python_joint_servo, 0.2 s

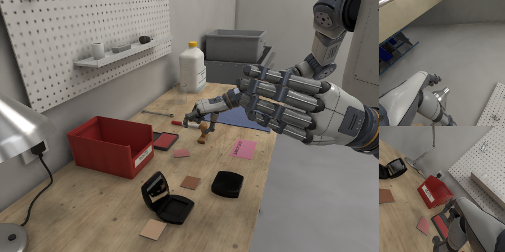R joints -40 28 20 112 -1 -21 32, 344 -410 96, 38 -24 -89, 89 -18 42, 40, tips 15 9 116, 15 85 118, 6 43 74, -10 40 66, -22 39 59. L joints -5 15 -16 129 -27 -9 113, 453 54 411, 58 -80 13, -70 -58 -42, 96, tips 15 12 123, 21 -106 124, 4 -106 125, -13 -107 122, -28 -104 102. Torso joints 784. Camera 679 344 528, -34 -82 -45, -92 39 -2
right.servo_j([-0.697, 0.495, 0.355, 1.956, -0.023, -0.368, 0.552])
right.gripper.move(0.040)
right.move_thumb(0.015, 0.009, 0.116)
right.move_index(0.015, 0.085, 0.118)
right.move_middle(0.006, 0.043, 0.074)
right.move_ring(-0.010, 0.040, 0.066)
right.move_little(-0.022, 0.039, 0.059)
left.servo_j([-0.091, 0.260, -0.286, 2.244, -0.470, -0.165, 1.964])
left.gripper.move(0.096)
left.move_thumb(0.015, 0.012, 0.123)
left.move_index(0.021, -0.106, 0.124)
left.move_middle(0.004, -0.106, 0.125)
left.move_ring(-0.013, -0.107, 0.122)
left.move_little(-0.028, -0.104, 0.102)
torso.move(0.784)

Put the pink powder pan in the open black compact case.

right.servo_j([-0.677, 0.480, 0.343, 1.938, -0.043, -0.369, 0.542])
right.gripper.move(0.041)
right.move_thumb(0.014, 0.009, 0.117)
right.move_little(-0.021, 0.039, 0.059)
left.servo_j([-0.091, 0.260, -0.286, 2.244, -0.470, -0.164, 1.965])
